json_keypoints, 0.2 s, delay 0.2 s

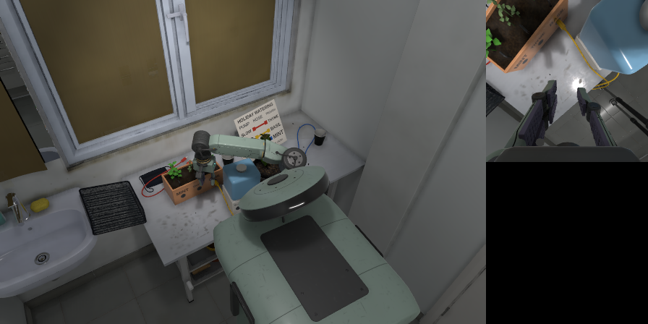R 657 29 247, 8 -7 -99, -64 -76 0, 34. Base. Camera -374 376 1404, 64 -32 -70, -45 -89 0
{"arm": {"points": [647.0, 36.7, 366.8, 674.2, 49.3, 247.5, 639.3, 7.9, 247.4]}, "base": [0.0, 0.0, 0.000]}

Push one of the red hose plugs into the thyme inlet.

{"arm": {"points": [650.5, 37.0, 364.3, 677.2, 49.5, 244.8, 642.3, 8.1, 245.0]}, "base": [94.7, 5.5, 0.019]}
